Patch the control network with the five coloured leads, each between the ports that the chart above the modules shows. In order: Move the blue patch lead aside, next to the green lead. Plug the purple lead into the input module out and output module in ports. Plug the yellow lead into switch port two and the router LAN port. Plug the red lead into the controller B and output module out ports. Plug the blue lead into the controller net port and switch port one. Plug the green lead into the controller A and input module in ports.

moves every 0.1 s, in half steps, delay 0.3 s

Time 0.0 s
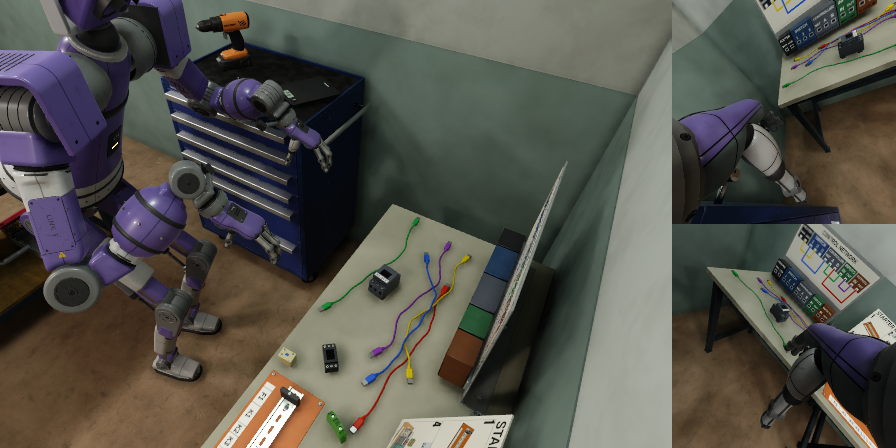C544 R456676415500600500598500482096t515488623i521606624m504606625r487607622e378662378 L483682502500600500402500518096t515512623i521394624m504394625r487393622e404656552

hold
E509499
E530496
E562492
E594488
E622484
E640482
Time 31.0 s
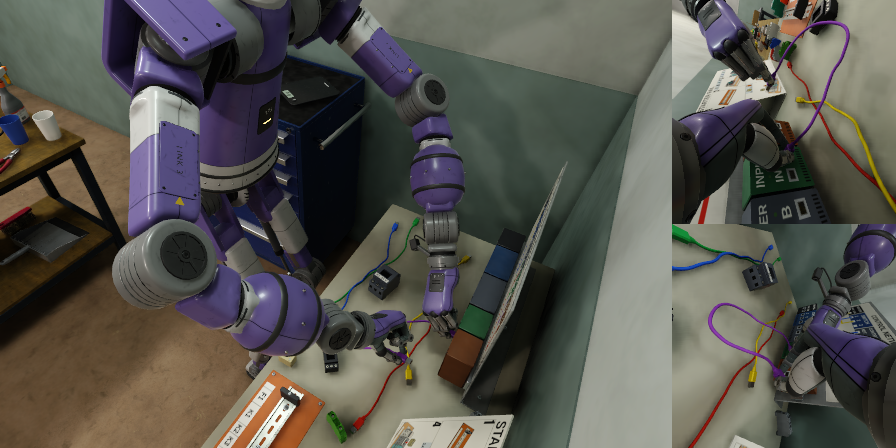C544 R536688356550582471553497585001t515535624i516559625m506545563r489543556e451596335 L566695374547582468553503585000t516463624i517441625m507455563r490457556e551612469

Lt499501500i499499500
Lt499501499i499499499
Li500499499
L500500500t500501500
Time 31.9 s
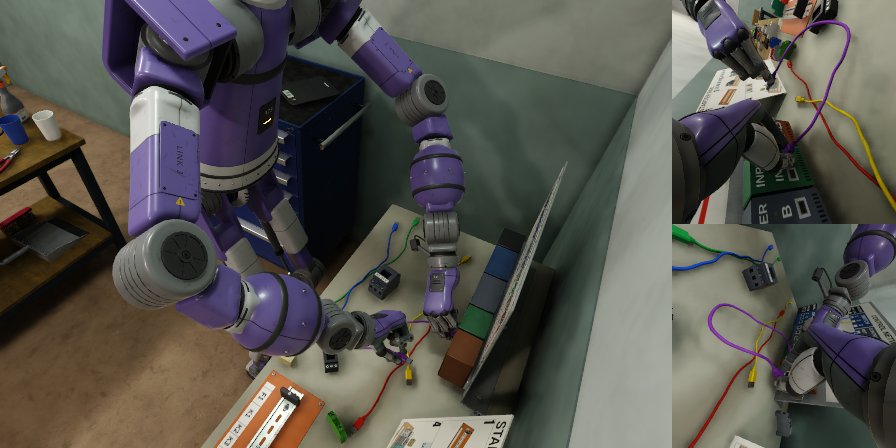C544 R536688356550582472553497585001t515535624i516559625m506545563r489543556e451596335 L566695374547582468553503585004t516466624i517438625m507455563r490457556e551612469

L481472514t502484494i503516494r500500497
L475464525t501495498i501506498m500500497r500500497
R504500507 L477464542500496500500t499512503i498491503m499499504r500500505
R512500519 L481464565500488500500m499499504
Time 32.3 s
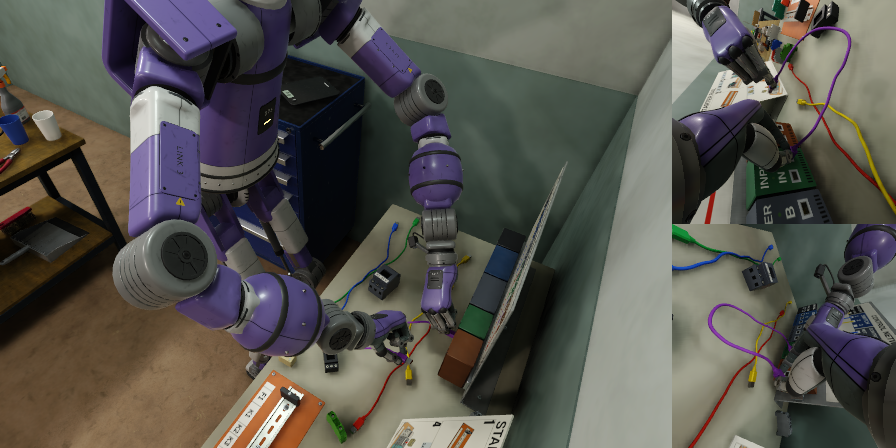C544 R536688356550582472553497585001t515535624i516559625m506545563r489543556e451596335 L564693376547582468553503585000t516457621i517446622m507456570r490459562e551613472

R519500535 L498472581500480500500
R531500551 L518482590502470499500m500500502
R540502558 L529492590502466499500
R547506558 L532498591502466499500
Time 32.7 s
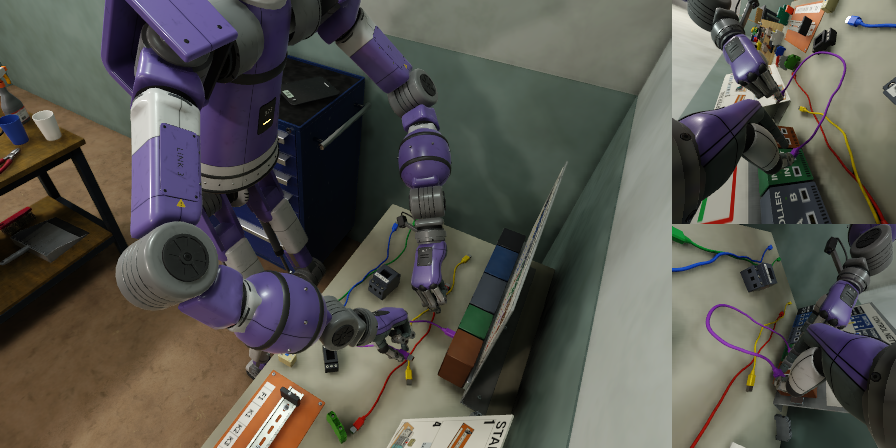C544 R538688359550582472553497585001t515535624i516559625m506545563r489543556e451597335 L560685387549582470548503588004t515467624i515439625m506456572r490460565e549617487

R547512542 L533498592502466499500m500501501e471502572
R545520519 L534498594502464499500
R538524498 L535496591502464499500
R532522487 L533498592503464501500
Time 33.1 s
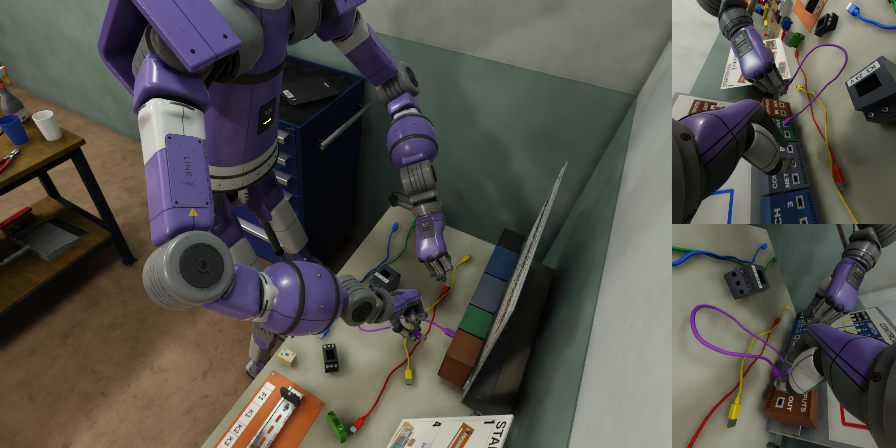C544 R546689371550582472553497585001t515536624i516559625m506545563r489543556e454606341 L566683407555582484525501597007t515469624i515438625m506456574r490460566e542621506

R524518485 L532496586502466499500
R518512487 L527496575502472499500
R511506491t502512496 L522498559502478499500
L516500542500484500500
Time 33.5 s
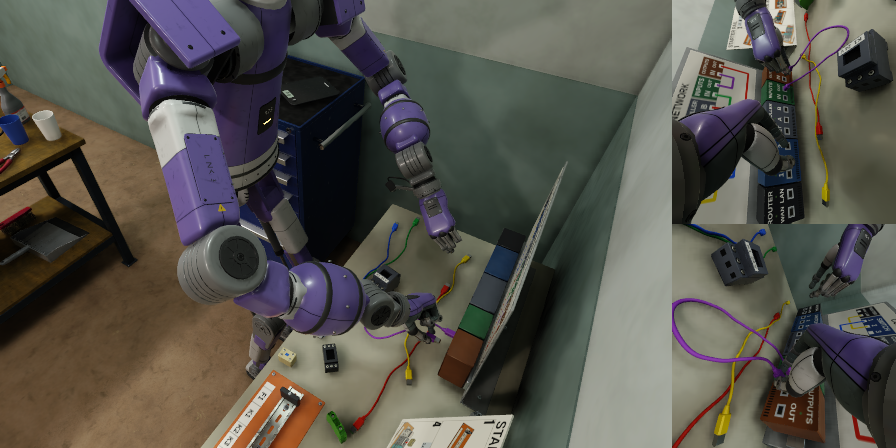C544 R554694371550582472553497585001t515536624i516559625m506545563r489543556e464607345 L573682425557582499502500600006t515469624i515438625m506457574r490460566e536620520

L508500525500490500500
hold
hold
hold
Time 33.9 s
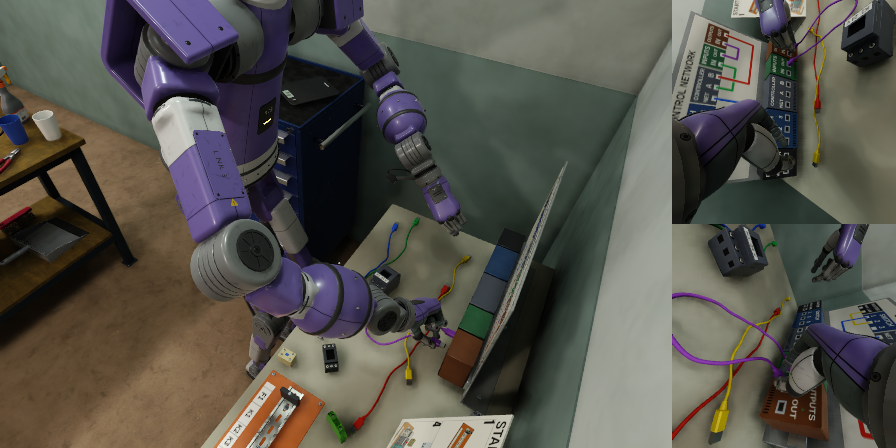C544 R556695369550582472553497585001t515535624i516559625m506545563r489543556e469606345 L578682439556582509484500599006t515469624i515438625m506457574r490460566e532618528

R503500498
R504500495
R506500494
R507500496
R505500497
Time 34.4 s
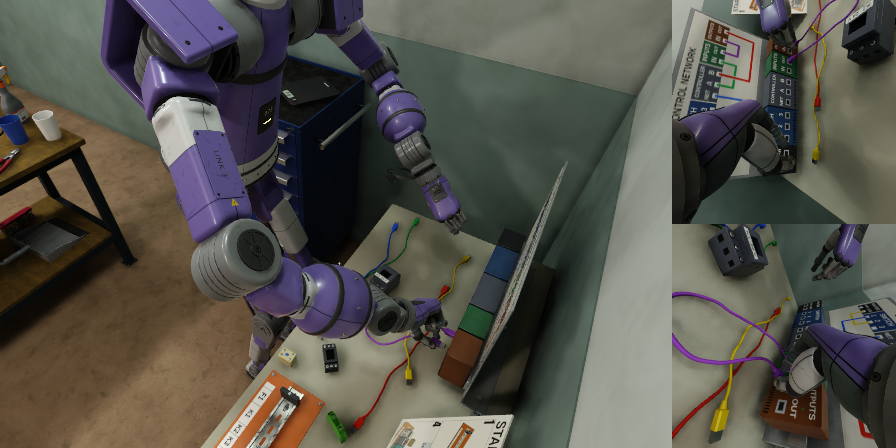C544 R557695369550582472553497585001t515535624i516559625m506545563r489543556e469606345 L578681440556582510483500599006t515469624i515438625m506457574r490460566e531618529

R505500497
R505500497
hold
R503498498
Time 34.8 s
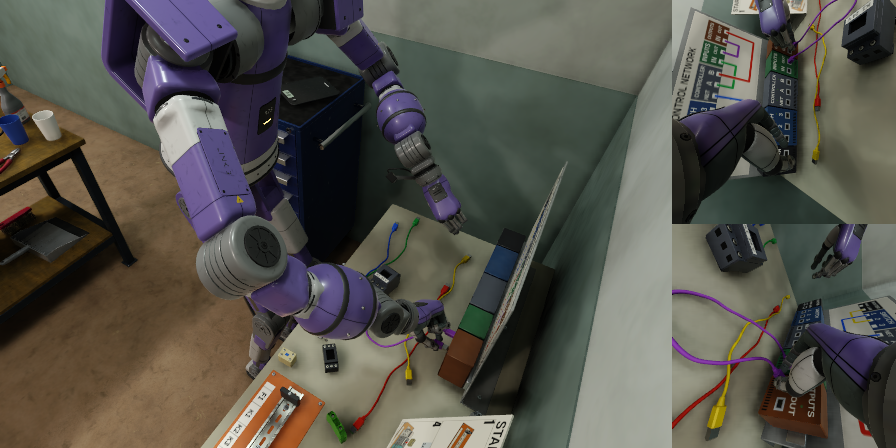C544 R558695368550582471553497585001t515535624i516559625m506545563r489543556e471605346 L578681440556582510483500599006t515469624i515438625m506457574r490460566e531618529

hold
R502500499
hold
hold
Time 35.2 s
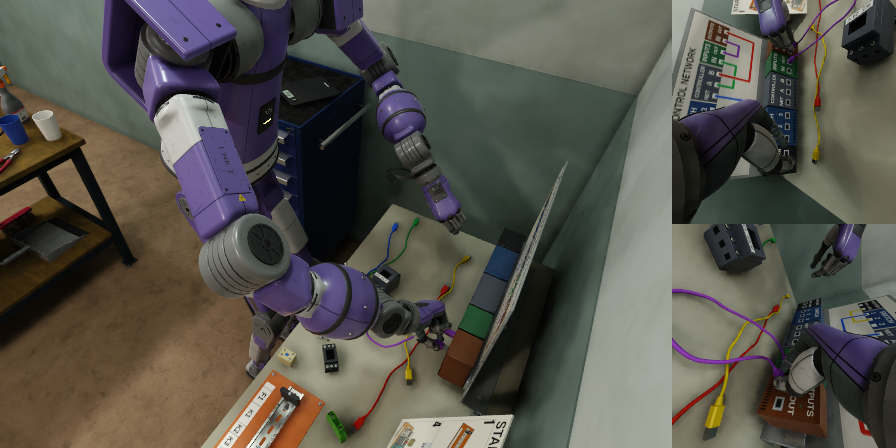C544 R558695367550582472553497585001t516536624i516559625m506545563r489543556e472604346 L578681440556582510483500599006t515469624i515438625m506457574r490460566e531618529

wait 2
R504498495t502521492i504479491m500500501r500500501
R507496493t503532484i506469483
R513494490t503532484i505468482
R518494487t502532484i504467481m500500499
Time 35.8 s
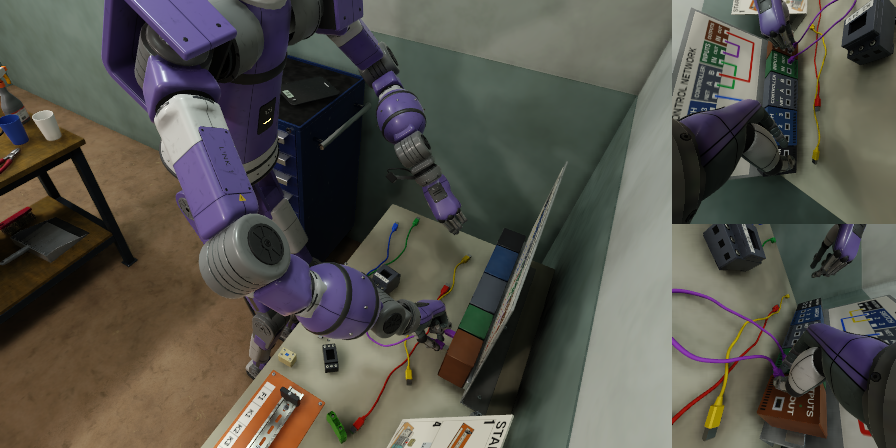C544 R558695368550582472553497585001t516536624i516559625m506545563r489543556e472604346 L578681440556582510483500599006t515469624i515438625m506457574r490460566e531618529

R522492482r500500499
R521494480i506467482
R514498480t495528486 L502502499
Rt496529485
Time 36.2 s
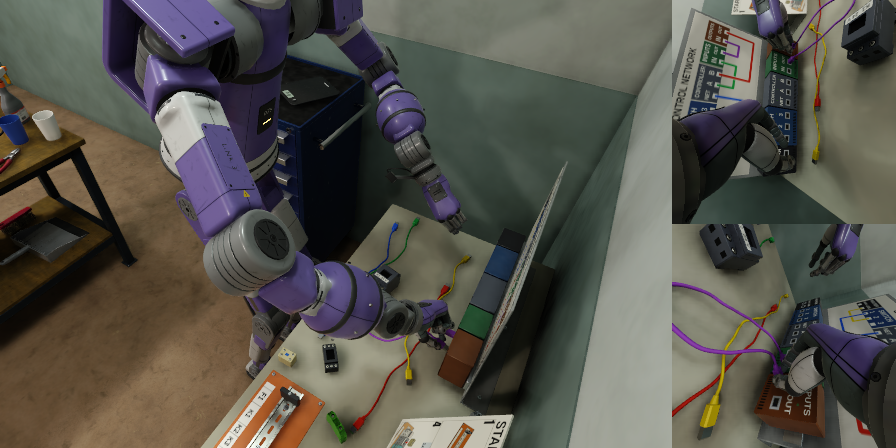C544 R559694367550582472552497585000t520538623i516559625m506545564r489543557e474602346 L578681441556582510483500599006t515469624i515438625m506457574r490460566e531618529

R505506490
R500508493
R500508493
hold
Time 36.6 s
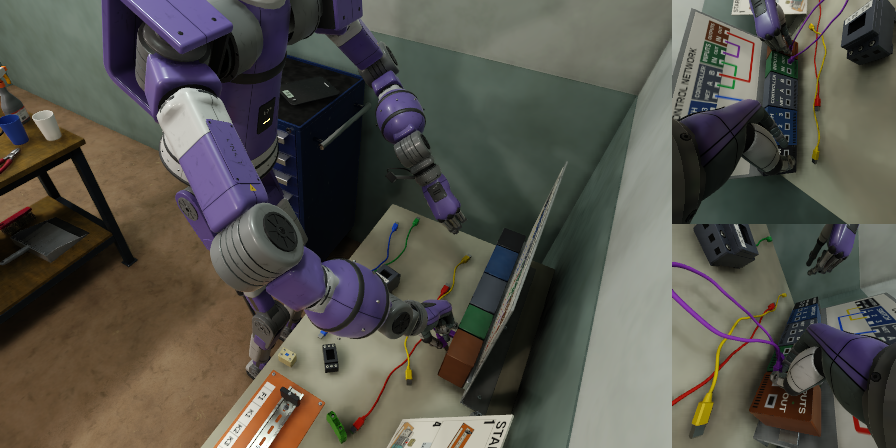C544 R561694366550582473552497585000t525539622i516559625m506545563r489543556e477600346 L578681441556582510483500599006t515469624i515438625m506457574r490460566e531618529

hold
hold
hold
hold
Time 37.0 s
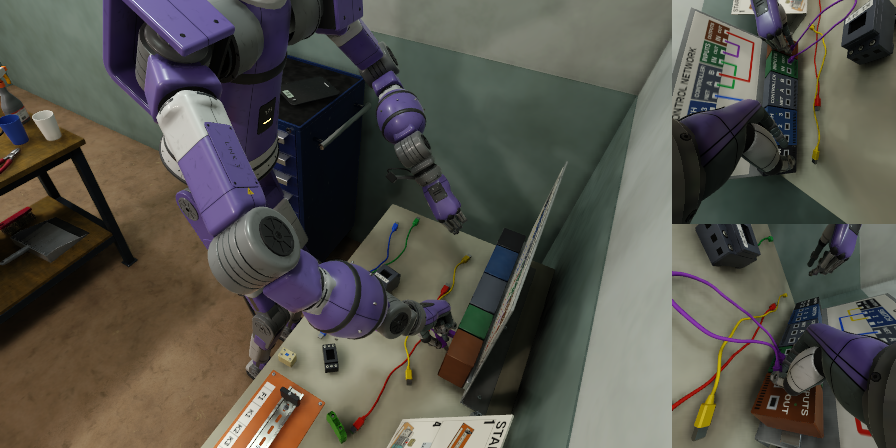C544 R560694367550582472552497585000t524539622i516559625m506545563r489543556e475602346 L578681441556582510483500599006t515469624i515438625m506457574r490460566e531618529

R493506497t495524489i505472486
R487508501t495520492i505476490
R486506504t495517493i504479491
R488500507t496516494i503481493
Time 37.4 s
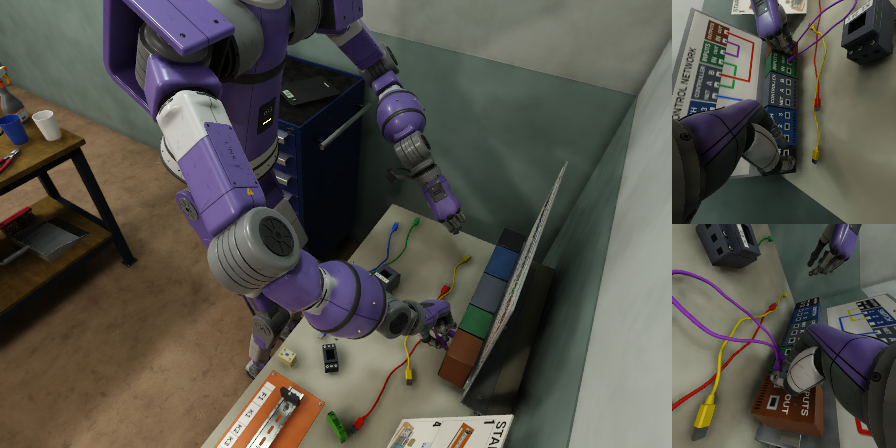C544 R560694367550582472552497585000t524539622i516559625m506545563r489543556e475602346 L578681441556582510483500599006t515469624i515438625m506457574r490460566e531618529

R487500510t498515494i502482493
R489500509t502515494i499483493
R490500506t504514495i503485495
R492500502
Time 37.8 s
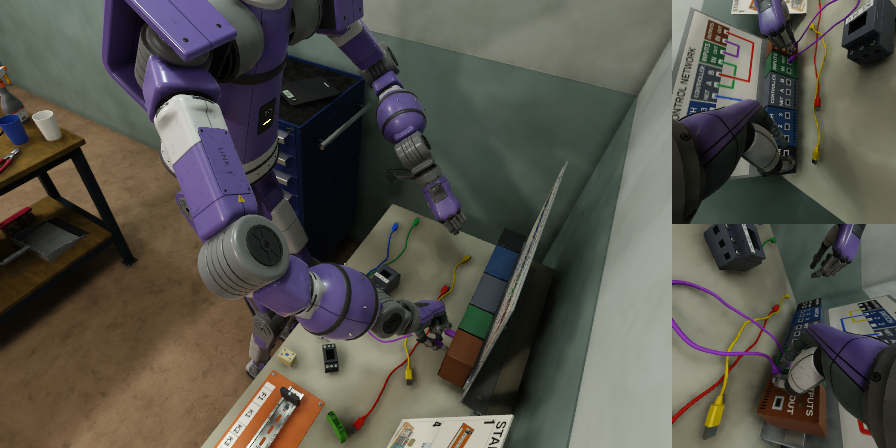C544 R558695368550582471553497585000t518537623i520559626m506545563r489543556e471604345 L578682440556582510483500599006t515469624i515438625m506457574r490460566e531618529

Rt503513495i502486495
Rt502514495i501486495
Ri501487495
hold
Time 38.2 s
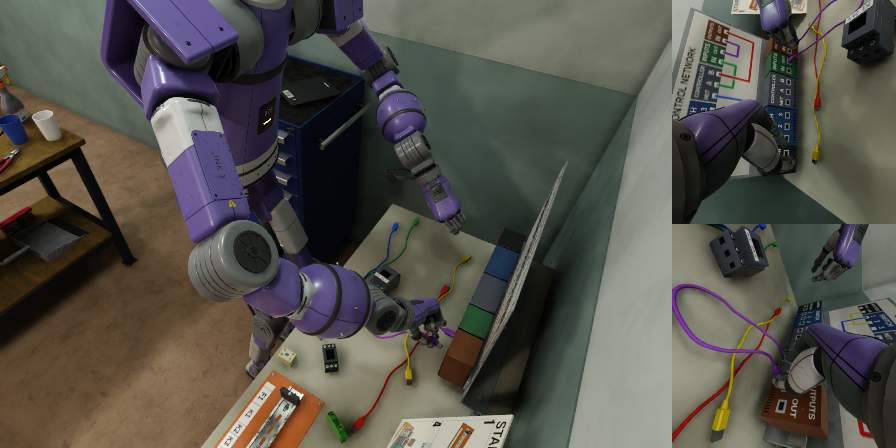C544 R556695369550582471553497585000t520537624i517559626m506545563r489543556e468606345 L578681440556582510483500599006t515469624i515438625m506457574r490460566e531618529

Rt502513496i502488496
R500500500498498501500
R503500501495492503500
R507498500490486504500
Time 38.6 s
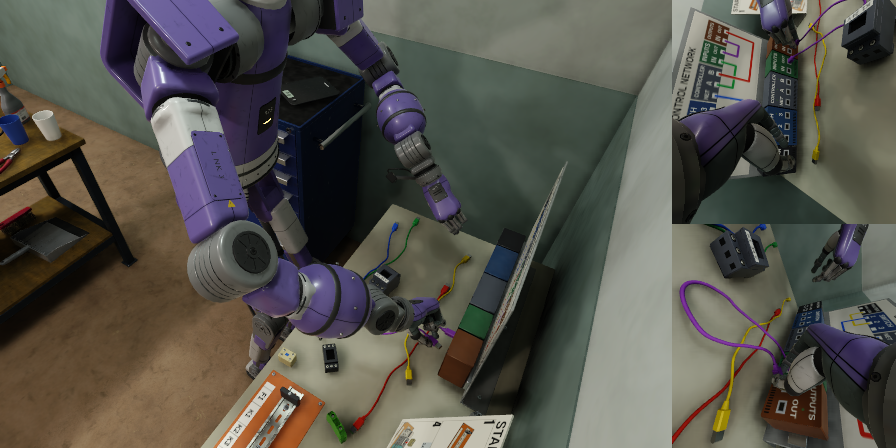C544 R555695369550582471553497585000t521537623i516559625m506545563r489543556e467606345 L578682440556582510483500599006t515469624i515438625m506457574r490460566e531618529

R509496499489484505500
R507498496490484506500
R507498493493490504500
R509500495
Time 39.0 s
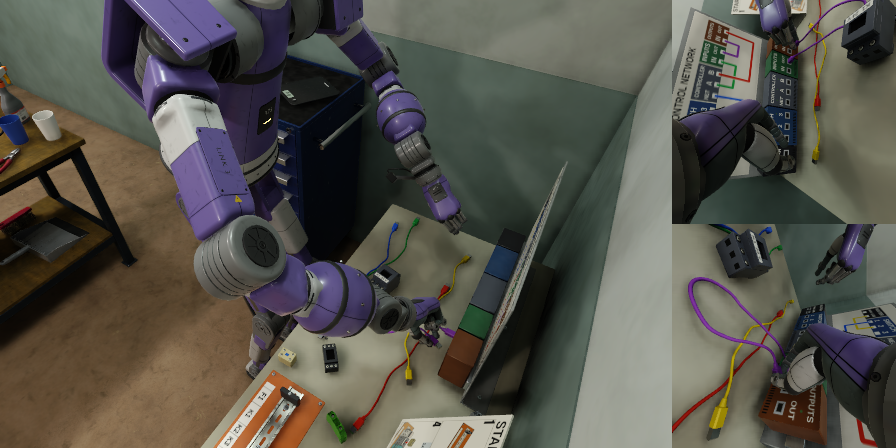C544 R556695369550582471549500587000t523537624i516559625m506545563r489543556e471603345 L578681440556582510483500599006t515469624i515438625m506457574r490460566e531618529

R507502496
R507498496
R505500497
R503500498
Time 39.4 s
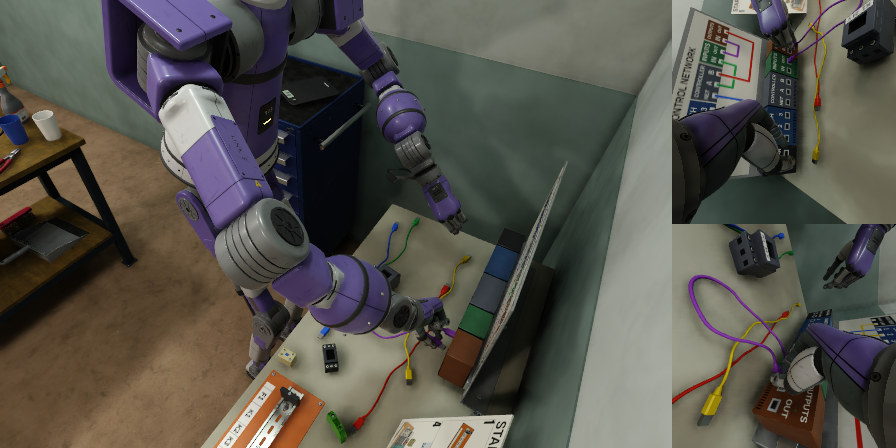C544 R558695368550581471541507591000t523537624i516560625m506545563r489543556e479597346 L578682440556582510483500599006t515469624i515438625m506457574r490460566e531618529

R505500497
R505500497
hold
hold
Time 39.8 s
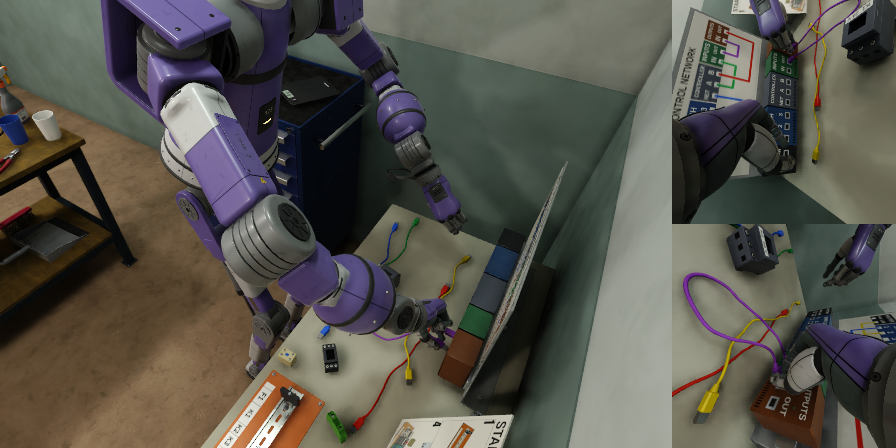C544 R559695367550581471541507591000t523538624i516560625m506545563r489543556e481596346 L578682440556582510483500599006t515469624i515438625m506457574r490460566e531618529

hold
hold
R491500505
R480500513
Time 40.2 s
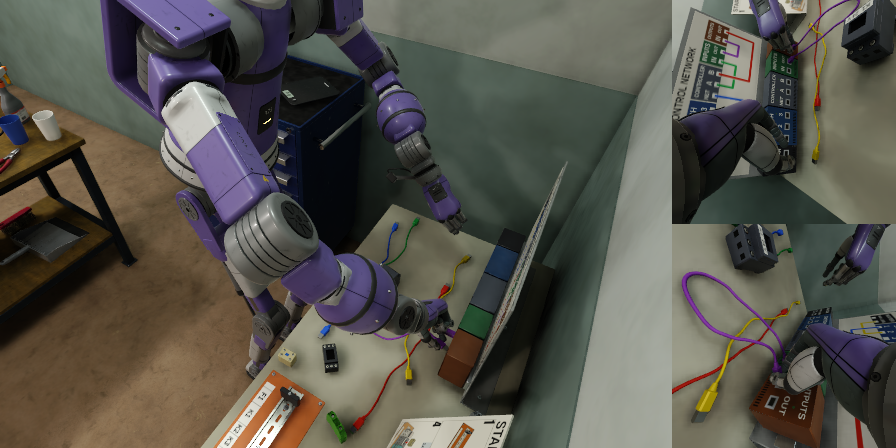C544 R560695367550581471541507591000t524538624i516560625m506545563r489543556e481596347 L578681440556582510483500599006t515469624i515438625m506457574r490460566e531618529

R471502518
R471502518
R471500518
R471500518
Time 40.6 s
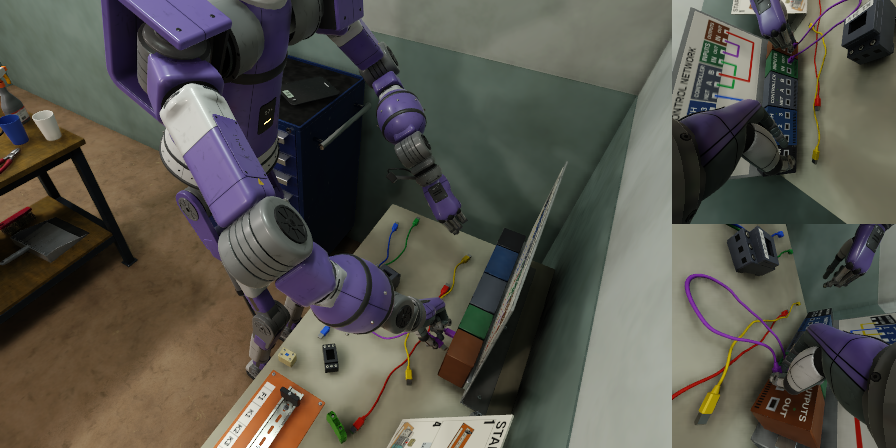C544 R558695368550581471541507591000t524538624i516560626m506545563r489543556e478597345 L578682440556582510483500599006t515469624i515438625m506457574r490460566e531618529

R469500519e453528496
R471500518e454528498
R471500518e458524500
R471500518e461520501
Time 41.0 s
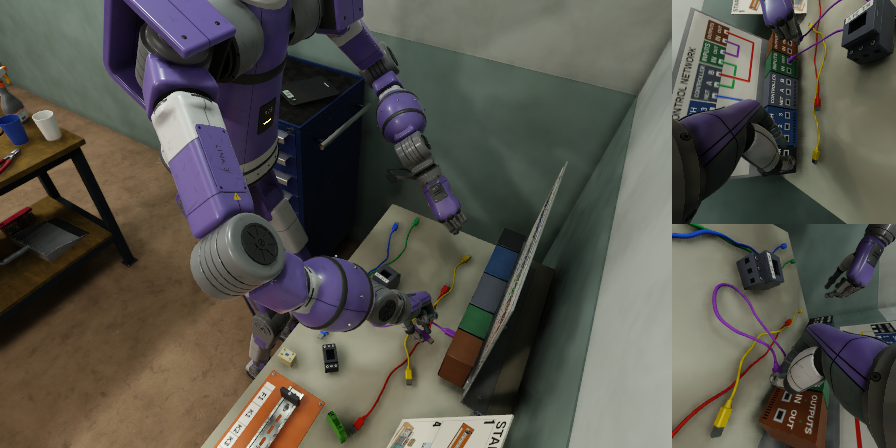C544 R551695372550581471541507591000t524538624i516560626m506545563r489543556e469602343 L578682440556582510483500599006t515469624i515438625m506457574r490460566e531618529

R473500517e464518503
R471502518e464518503
R472502515e464516503
R470506509502502499500
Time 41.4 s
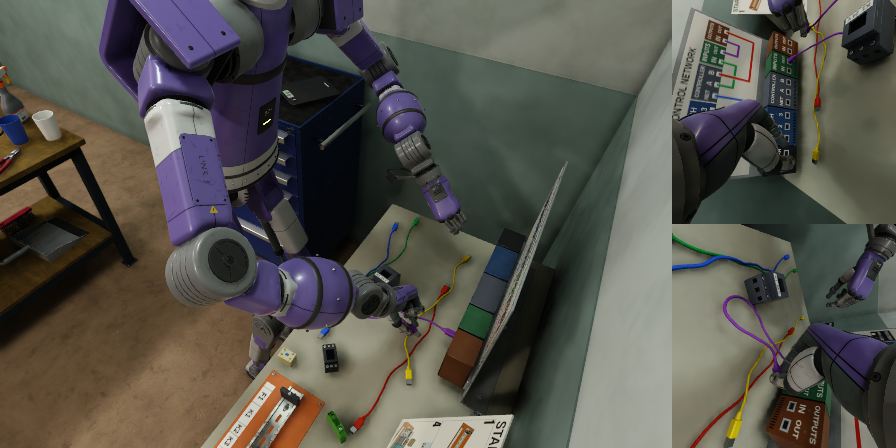C544 R545695376550581471541507591000t524538624i516560626m506545563r489543556e460607343 L578681440556582510483500599006t515469624i515438625m506457574r490460566e532618529

R471516492503506498500
R472530473506512499500
R474534462508514498500
R475536459507514496500
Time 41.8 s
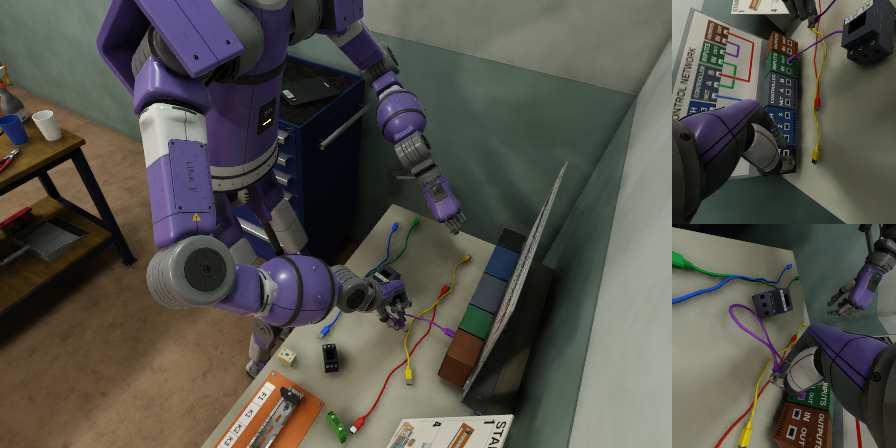C544 R539695379550581471542507591000t524538624i516560626m506545563r489543556e452611344 L578682440556582510483500599006t515469624i515438625m506457574r490460566e532618529

R481530469505510497500
R491524485503506498500
R497520495
R499520498
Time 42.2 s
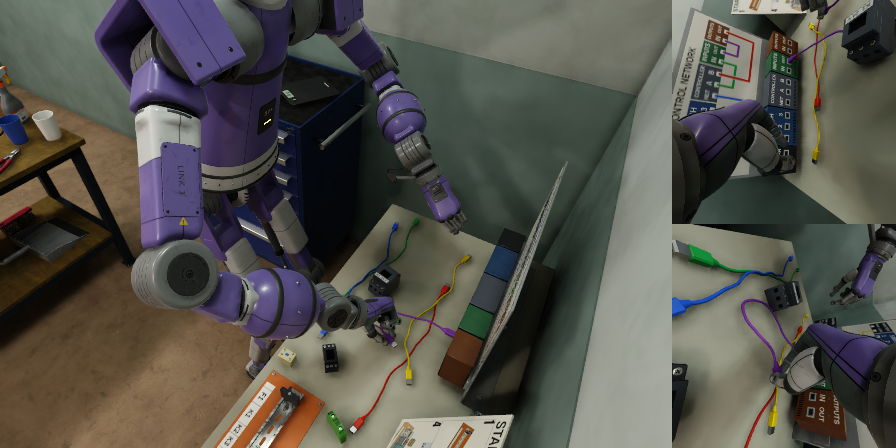C544 R534701373549582470549502587000t524538624i516560626m506545563r489543556e446613345 L578681440556582510483500599006t515469624i515438625m506457574r490460566e532618529

hold
hold
hold
R500500500
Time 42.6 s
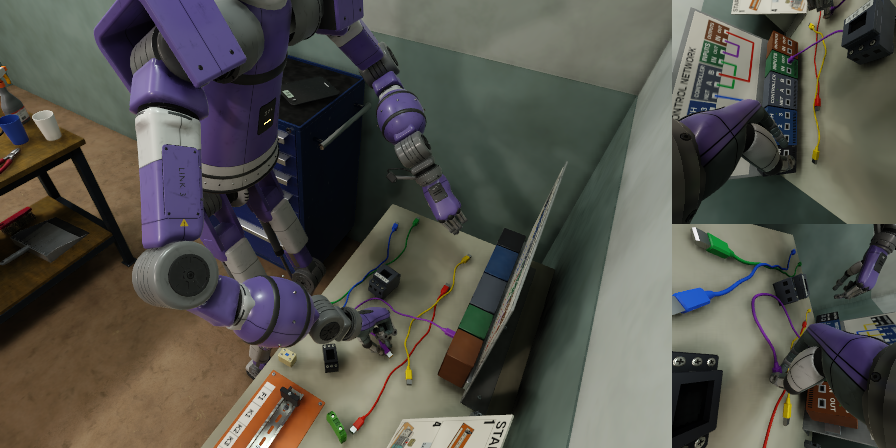C544 R532706370549582470552500585000t524538624i516560626m506545563r489543556e446615347 L578681440556582510483500599006t515469624i515438625m506457574r490460566e532618529

hold
hold
hold
Rt500510496i502489496
